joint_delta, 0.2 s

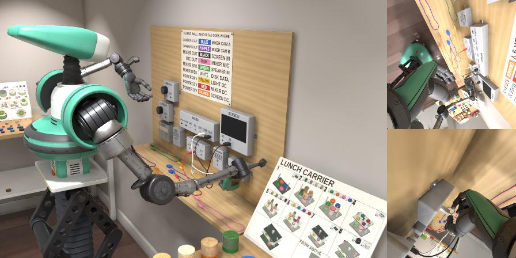R joints 28 16 -6 70 67 -79 94, 570 -126 114, 20 98 -1, 16 -4 -99, 9, tips 17 30 107, 18 65 108, 7 43 74, -10 41 66, -21 39 60. L joints -21 83 44 120 117 -75 134, 407 254 407, 35 -91 -21, -10 -25 96, 20, tips 15 -29 124, 21 -64 125, 4 -65 125, -12 -65 122, -28 -67 109. Torso joints 389. Base. Camera -330 -1337 737, 50 82 -28, 85 -52 1

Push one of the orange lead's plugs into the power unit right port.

R452529513562518483451501t500500500i499501500m500500500r500500500l500501499 L500500500500500500500501t500500500i500500500m500500500r500500500l500500500
